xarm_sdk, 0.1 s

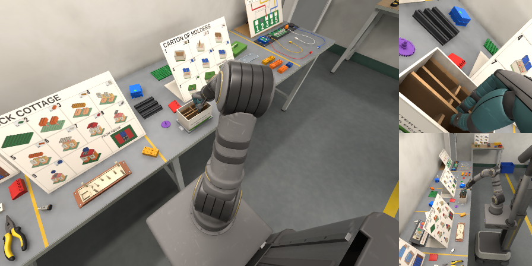R 420 -237 879, -4 2 -100, 100 -5 -4, 0, tips 13 31 105, 14 43 105, 5 37 58. Base. Head -40 55. Camera -5 112 1467, 44 -37 -82, -64 -77 0
arm.set_servo_cartesian([420.4, -237.1, 879.3, -177.9, -1.0, 86.9])
arm.set_gripper_position(0)
arm.move_thumb(12.8, 30.6, 104.7)
arm.move_index(13.9, 43.1, 105.4)
arm.move_middle(5.1, 36.5, 58.1)
base.move(0.0, 0.0, 0.0)
head.move(-40.0, 54.9)

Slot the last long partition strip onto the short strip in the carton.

arm.set_servo_cartesian([420.9, -237.2, 867.3, -174.2, -0.7, 86.8])
arm.move_thumb(13.3, 34.1, 104.2)
arm.move_index(13.9, 42.2, 103.7)
arm.move_middle(5.1, 36.6, 58.0)
